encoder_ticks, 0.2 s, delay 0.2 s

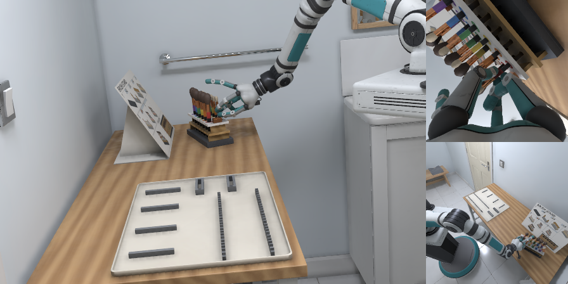R joints 10 60 83 -76 -47 -50, 821 52 118, 67 60 -44, -68 74 -1, 11, tips 0 -9 147, -20 7 93, 9 13 148, -9 13 148, -109 -35 131. Torso joints 722. Base. Camera -679 1520 571, 70 -66 -26, -70 -71 -10
2158,2735,2989,1188,1514,1476,11,0,-9,147,-20,7,93,9,13,148,-9,13,148,-109,-35,131,722,0,0,2048

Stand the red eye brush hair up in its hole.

2159,2736,2988,1187,1513,1477,15,0,-11,147,-20,7,93,11,14,148,-11,14,148,-110,-36,130,722,0,0,2048
